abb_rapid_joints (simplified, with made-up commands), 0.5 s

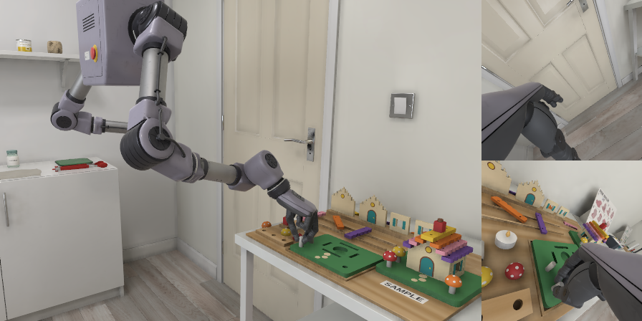R joints -29 29 104 -12 -55 70, 309 -486 849, 0 -4 -100, 70 -71 3, 3, tips 15 36 124, 21 54 125, 5 54 125, -12 43 56, -28 40 51. L joints -32 33 119 15 -48 21, 329 387 892, 0 1 -100, -100 0 0, 96, tips 15 12 123, 26 -105 124, 5 -106 125, -16 -106 122, -40 -102 103. Torso joints 575. Base. Camera -386 -1149 1237, 58 79 -18, 81 -59 1
T_ROB_R: MoveAbsJ [-29.0,28.6,103.7,-12.5,-54.8,69.6], v10, fine, tool0;
T_ROB_R: g_MoveTo 3.4;
T_ROB_R: Set_thumb [14.9,35.5,124.0];
T_ROB_R: Set_index [21.0,54.1,125.1];
T_ROB_R: Set_middle [5.0,53.8,125.5];
T_ROB_R: Set_ring [-11.8,43.4,55.5];
T_ROB_R: Set_little [-27.8,40.2,50.6];
T_ROB_L: MoveAbsJ [-32.4,32.8,119.2,14.6,-48.0,20.9], v10, fine, tool0;
T_ROB_L: g_MoveTo 96.0;
T_ROB_L: Set_thumb [15.0,12.0,123.1];
T_ROB_L: Set_index [25.9,-105.4,124.4];
T_ROB_L: Set_middle [5.0,-106.2,125.3];
T_ROB_L: Set_ring [-16.1,-106.3,121.7];
T_ROB_L: Set_little [-39.7,-102.0,103.2];
Set_torso [575.4];
Set_base [0.0,0.0,0.0];

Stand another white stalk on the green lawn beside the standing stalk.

T_ROB_R: MoveAbsJ [-29.1,28.8,104.0,-12.3,-55.0,69.6], v10, fine, tool0;
T_ROB_R: g_MoveTo 5.7;
T_ROB_R: Set_thumb [14.9,34.4,124.1];
T_ROB_R: Set_index [21.1,55.3,125.2];
T_ROB_R: Set_middle [5.0,55.0,125.5];
T_ROB_R: Set_ring [-11.6,43.5,55.5];
T_ROB_R: Set_little [-27.5,39.8,50.8];
Set_base [0.0,0.1,0.0];
